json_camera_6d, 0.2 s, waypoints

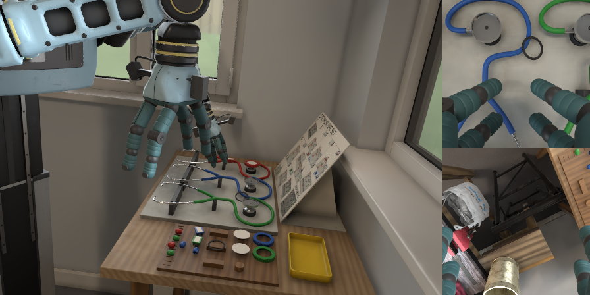R -75 10 552, -10 95 31, 54 -21 81, 112, tips 19 -66 131, 19 66 131, -19 66 131, -19 -66 131. L -6 38 1182, 31 91 26, -9 31 -95, 25, tips 19 21 131, 19 -21 131, -19 -21 131, -19 21 131. Base. Camera 522, 9 -95 -31
{"right": {"position": [-0.075, 0.010, 0.552], "rotation": [-0.834, -0.247, 0.493, 0.543, -0.213, 0.812], "gripper": 0.112, "thumb": [0.019, -0.066, 0.131], "index": [0.019, 0.066, 0.131], "middle": [-0.019, 0.066, 0.131], "ring": [-0.019, -0.066, 0.131]}, "left": {"position": [-0.006, 0.038, 1.182], "rotation": [0.945, -0.272, -0.182, -0.095, 0.306, -0.947], "gripper": 0.025, "thumb": [0.019, 0.021, 0.131], "index": [0.019, -0.021, 0.131], "middle": [-0.019, -0.021, 0.131], "ring": [-0.019, 0.021, 0.131]}, "base": [0.000, 0.000, 0.000]}

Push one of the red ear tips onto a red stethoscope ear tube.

{"right": {"position": [-0.076, 0.010, 0.552], "rotation": [-0.834, -0.245, 0.494, 0.543, -0.214, 0.812], "gripper": 0.112, "thumb": [0.019, -0.066, 0.131], "index": [0.019, 0.066, 0.131], "middle": [-0.019, 0.066, 0.131], "ring": [-0.019, -0.066, 0.131]}, "left": {"position": [-0.029, 0.068, 1.117], "rotation": [0.935, -0.298, -0.191, -0.095, 0.308, -0.947], "gripper": 0.025, "thumb": [0.019, 0.021, 0.131], "index": [0.019, -0.020, 0.131], "middle": [-0.019, -0.021, 0.131], "ring": [-0.019, 0.021, 0.131]}, "base": [0.000, 0.000, 0.000]}
